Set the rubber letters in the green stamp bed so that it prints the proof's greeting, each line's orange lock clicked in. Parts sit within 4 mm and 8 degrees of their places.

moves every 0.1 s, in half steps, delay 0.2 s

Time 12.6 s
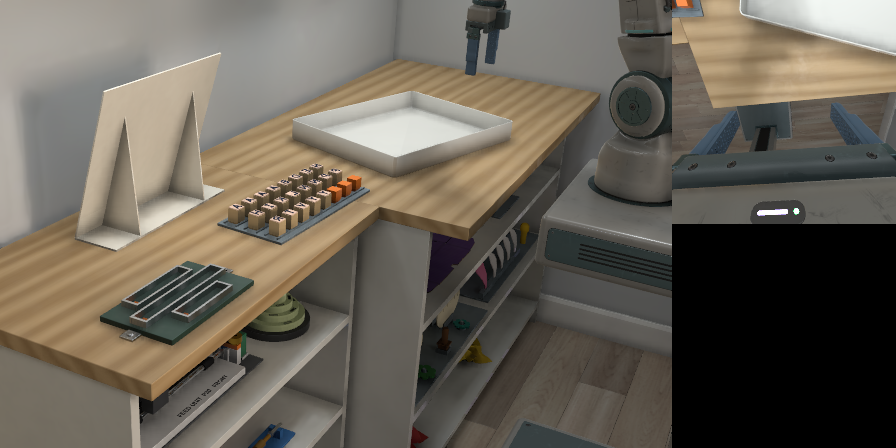C524 R583615715500600501546500589110e625514650

hold
E495500
E482501
E461502
E437503
E413505
E390506
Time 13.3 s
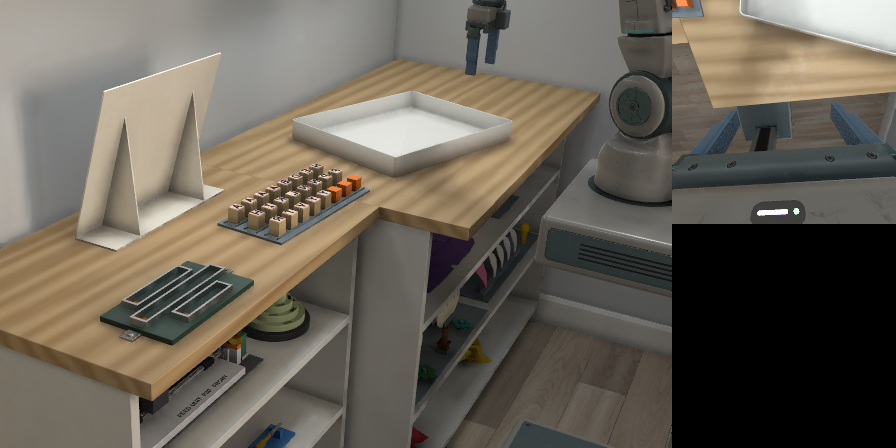C524 R583615715500600501546500589110e625514650

E369507
E351508
E336509
E325509
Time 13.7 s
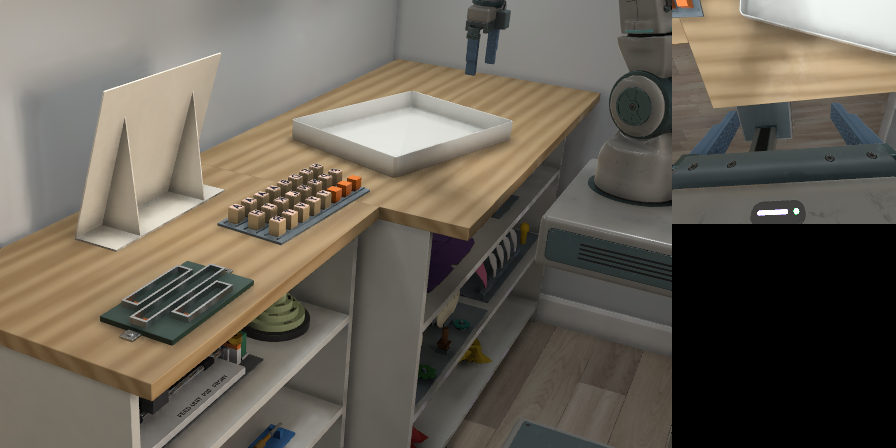C524 R583615715500600501546500589110e625514650

E317510
E313510
E313510
E316510
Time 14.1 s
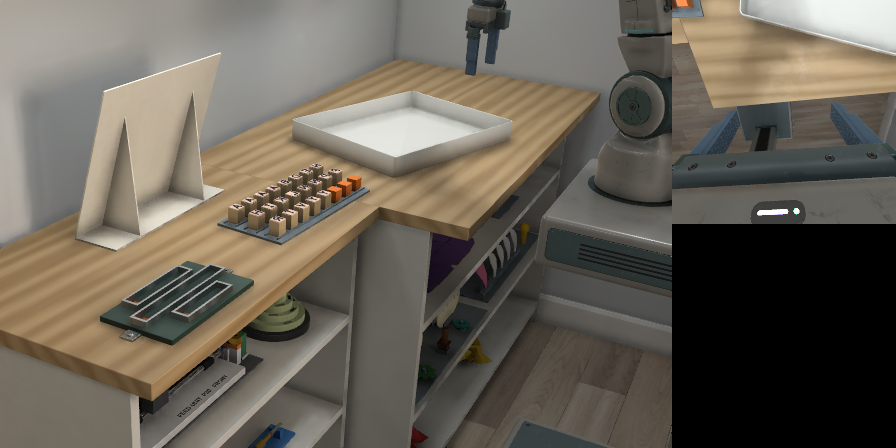C524 R583615715500600501546500589110e625514650

E324509
E335509
E350508
E368507
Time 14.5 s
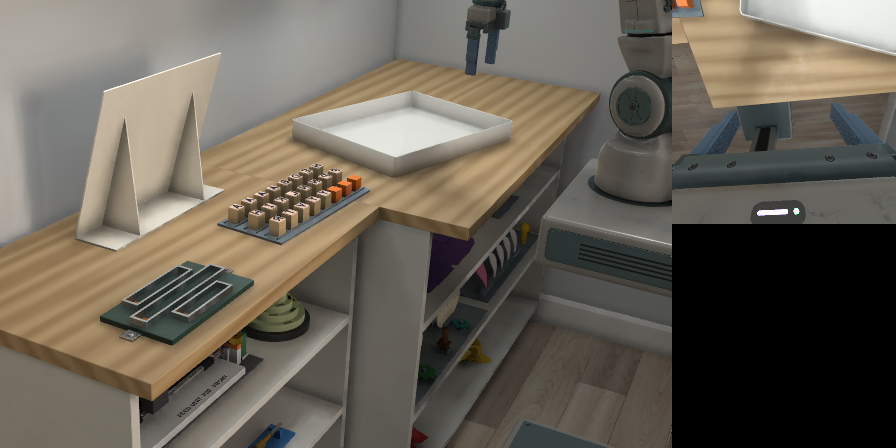C524 R583615715500600501546500589110e625514650

E389506
E412505
E437503
E462502
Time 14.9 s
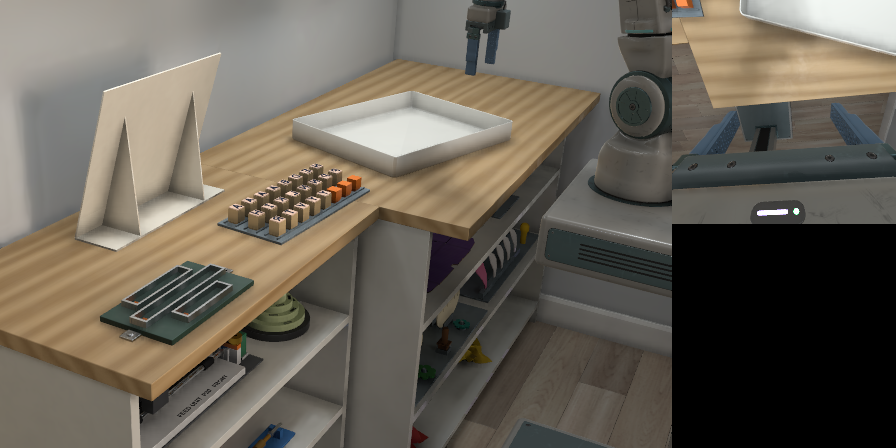C524 R583615715500600501546500589110e625514650

hold
hold
hold
hold
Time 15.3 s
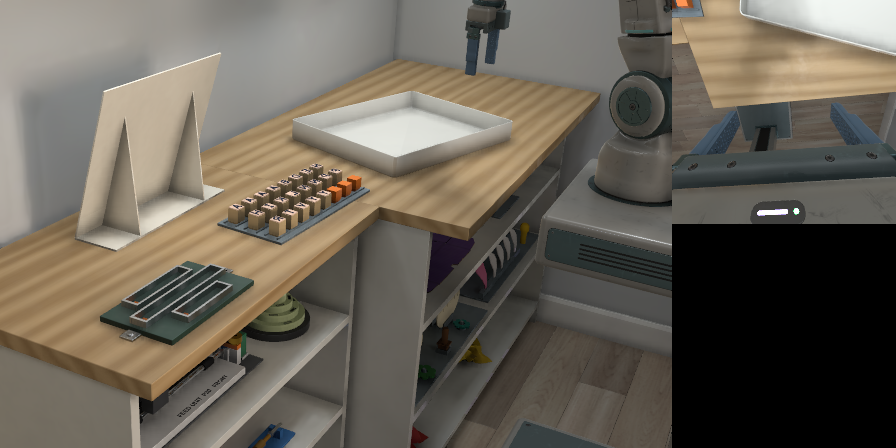C524 R583615715500600501546500589110e625514650

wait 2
E501500
E510499
E529499
E555497
E584496
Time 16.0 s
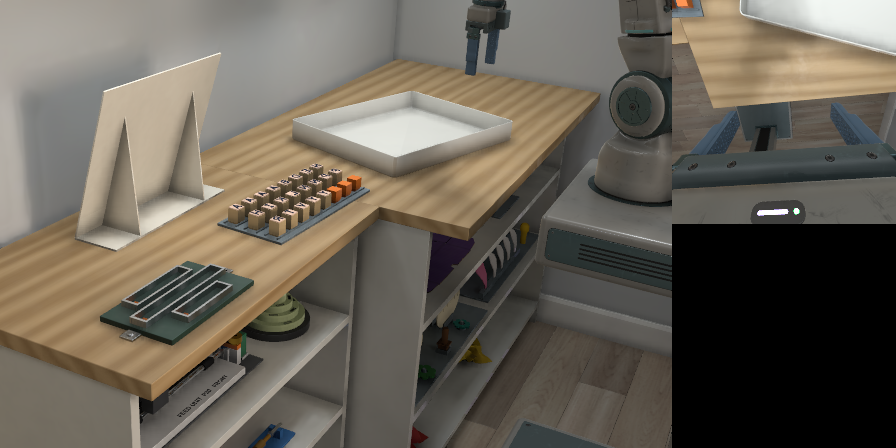C524 R583615715500600501546500589110e625514650

E610494
E634493
E653492
E667492
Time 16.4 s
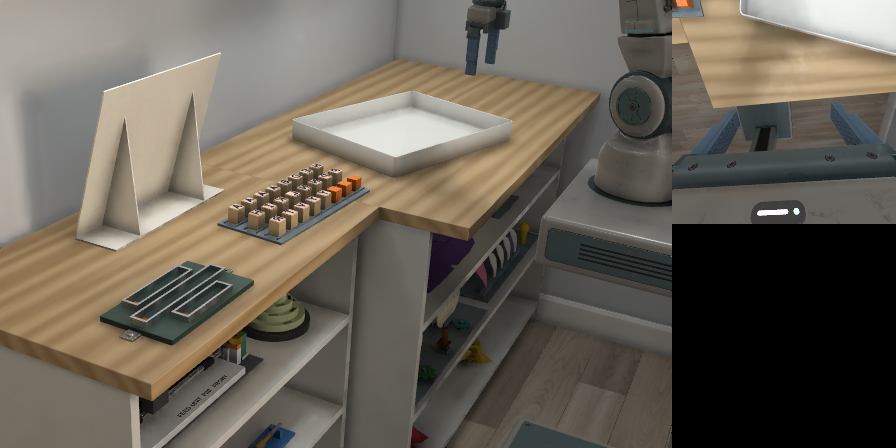C524 R583615715500600501546500589110e625514650

E675492
E677492
E673491
E663492
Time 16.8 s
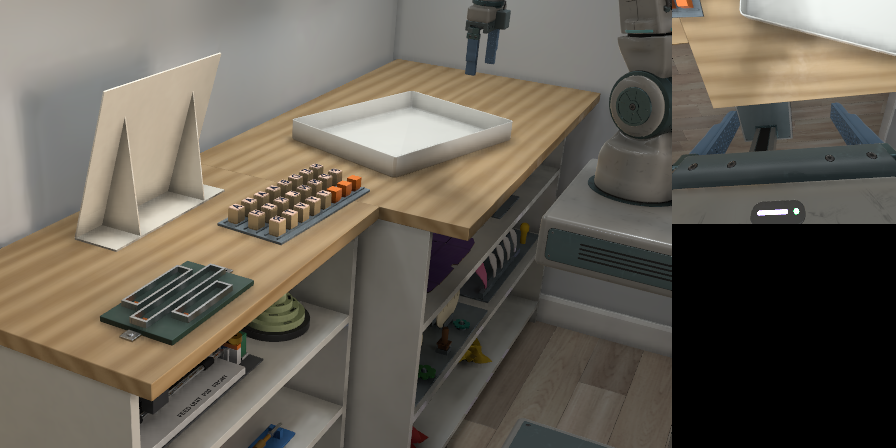C524 R583615715500600501546500589110e625514650

E648492
E628494
E603495
E575496
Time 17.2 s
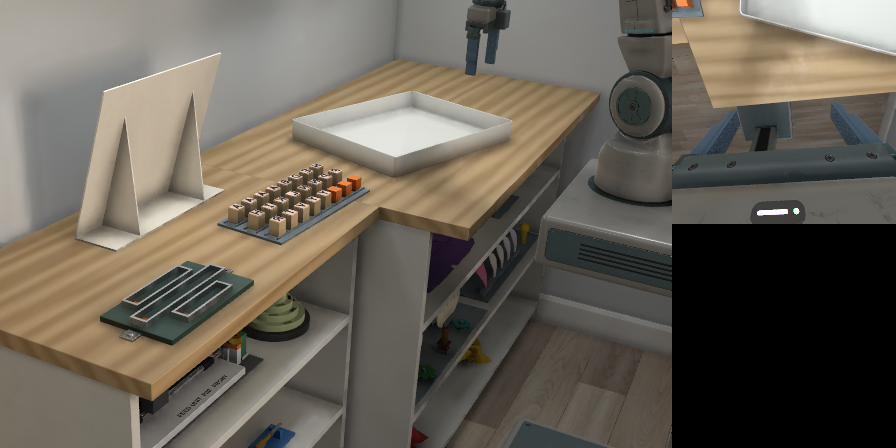C524 R583615715500600501546500589110e625514650

E545498
hold
hold
hold
